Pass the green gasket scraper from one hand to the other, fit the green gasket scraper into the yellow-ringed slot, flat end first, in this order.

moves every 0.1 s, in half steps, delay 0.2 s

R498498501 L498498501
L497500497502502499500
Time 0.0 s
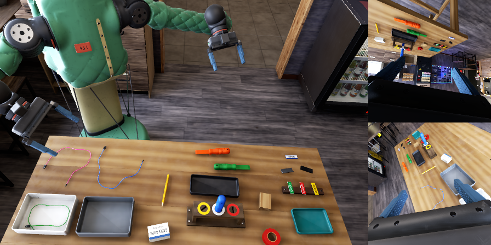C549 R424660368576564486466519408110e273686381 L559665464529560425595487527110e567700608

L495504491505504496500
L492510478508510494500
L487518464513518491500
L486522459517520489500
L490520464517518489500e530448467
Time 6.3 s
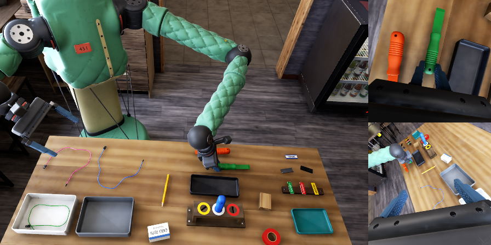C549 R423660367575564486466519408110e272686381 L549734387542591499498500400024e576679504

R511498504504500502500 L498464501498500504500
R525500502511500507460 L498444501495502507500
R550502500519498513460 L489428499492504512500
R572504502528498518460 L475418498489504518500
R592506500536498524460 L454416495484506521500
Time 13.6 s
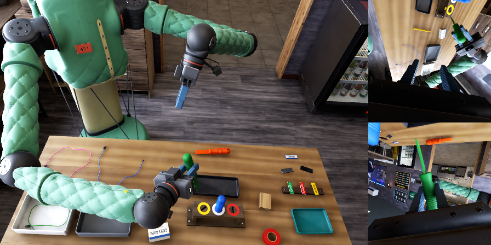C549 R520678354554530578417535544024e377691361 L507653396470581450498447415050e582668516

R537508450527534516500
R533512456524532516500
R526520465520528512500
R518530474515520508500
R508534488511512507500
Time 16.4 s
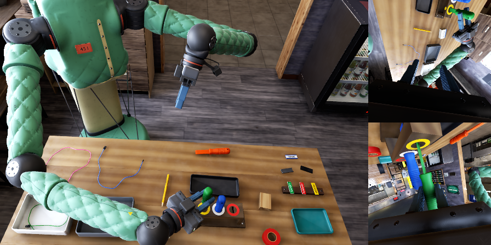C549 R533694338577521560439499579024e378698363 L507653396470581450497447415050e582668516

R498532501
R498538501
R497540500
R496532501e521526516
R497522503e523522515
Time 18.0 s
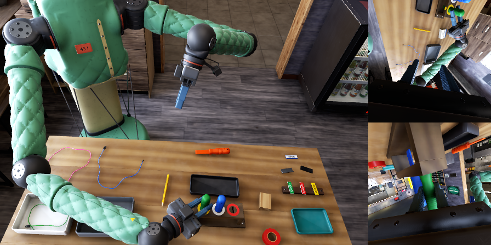C549 R533707338578521559440499580024e378705366 L507653396470581450497447415050e582668516

hold
R498496501500500500526
hold
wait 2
R496496501
hold
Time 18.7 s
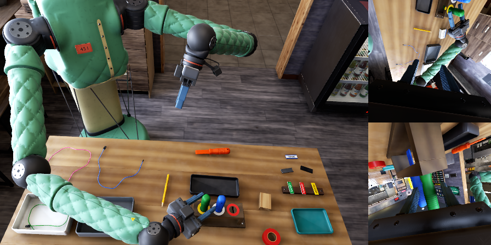C549 R533707338578521559440499580050e378705366 L507653396470581450497447415050e582668516

R493496498
R489498493
R480494488500500500510
R467488483
R456476485
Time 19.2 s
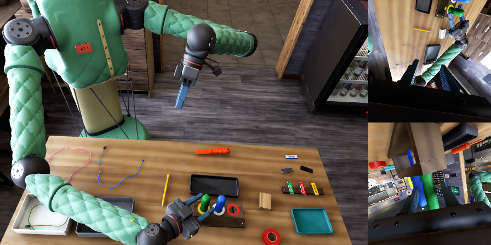C549 R532708337578521559440499580050e378705366 L507653396470581450497447415050e582668516

R451464495
R450454503
R456450514
R467458517
R476468515
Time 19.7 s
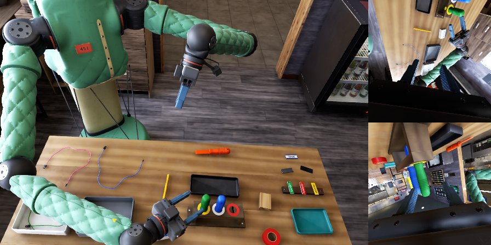C549 R521700335578521559440499580060e368703363 L507653396470581450497447415050e582668516

R486480512
L498498501
hold
hold
hold
R488484502
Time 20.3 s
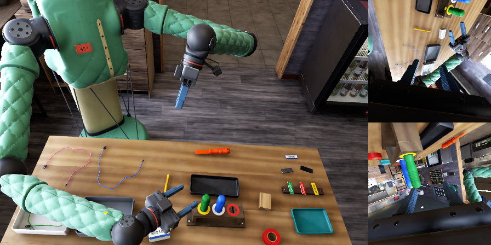C549 R517694338578521559440499580060e361701362 L507653396470581450497447415050e582668516

R477472504
R461454507 L496496501
R452444509
R457448505
R473466505
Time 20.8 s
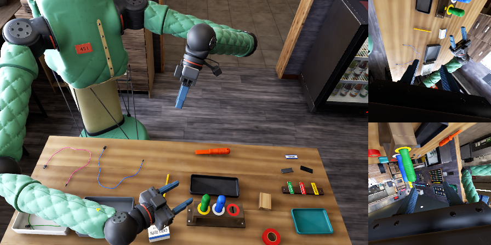C549 R511688339578521559440499580060e357699361 L507653396470581450497447415050e582668516

R487480503
R495492504 L500498500
hold
hold
hold
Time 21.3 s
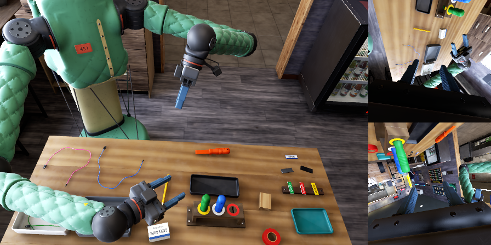C549 R506682339578521559440499580060e351696360 L507653396470581450497447415050e582668516

hold
R498496501
hold
hold
hold
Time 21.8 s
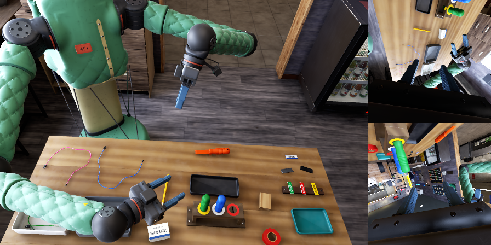C549 R506682339578521559440499580060e351697360 L507653396470581450497447415050e582668516

hold
hold
hold
hold
hold
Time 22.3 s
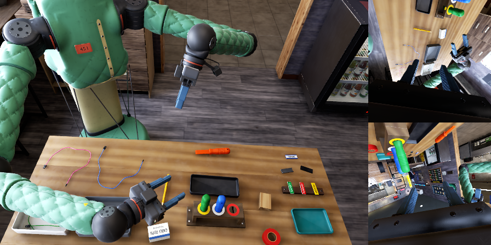C549 R506682339578521559440499580060e351696360 L507653396470581450497447415050e582668516

done
